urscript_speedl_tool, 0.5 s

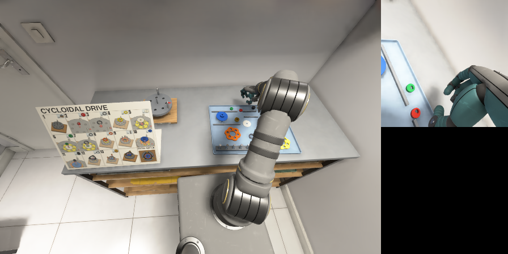R 293 596 565, 0 100 0, -39 0 92, 12, tips 14 22 91, 14 57 91, 5 37 62. Base. Head -6 57. Camera 690, 0 83 55, 100 0 0

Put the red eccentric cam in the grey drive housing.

speedl(in_tool([-0.002, -0.001, 0.033, -0.02, 0.00, 0.60]), a=5)
rq_move(215)
set_thumb([0.000, 0.000, 0.000])
set_index([0.000, 0.000, 0.000])
set_middle([0.000, 0.000, 0.000])
set_base([0.000, 0.000, 0.000])
set_head([0.00, 0.00])
